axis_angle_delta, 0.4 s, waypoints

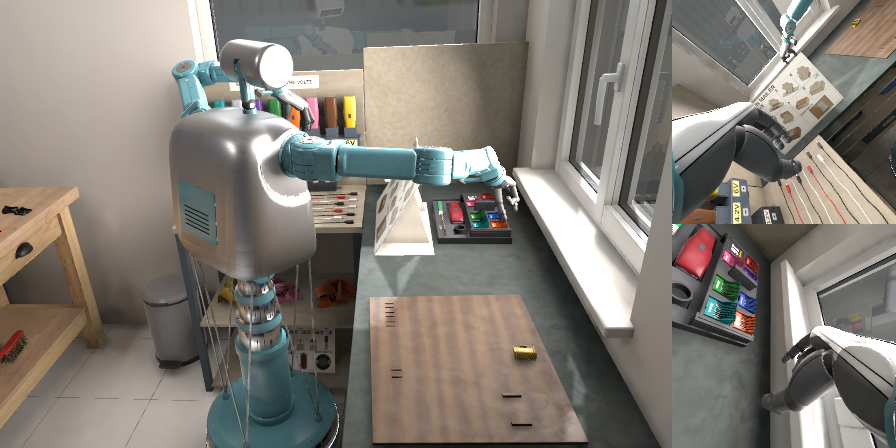R 591 -521 160, 5 -30 -95, 100 6 3, 38, tips 15 10 125, 15 83 126, 6 43 74. L 369 158 354, 0 0 -100, -58 82 0, 30, tips 15 -24 125, 21 -69 125, 4 -69 125. Base. Camera -830 -1232 878, 63 65 -44, 70 -71 -5

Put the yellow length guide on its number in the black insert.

right position: 0.2 0.1 -0.1; rotation: -0.48 0.86 -0.17 0.3; gripper: 3.7; thumb: 0.0 0.0 0.0; index: 0.0 0.0 0.0; middle: 0.0 0.0 -0.1
left position: 0.3 0.1 -0.1; rotation: -0.34 0.39 -0.86 0.6; gripper: 3.0; thumb: 0.0 0.1 0.0; index: 0.0 0.1 0.0; middle: 0.0 0.0 0.0
base: -4.1 -1.8 -5.9
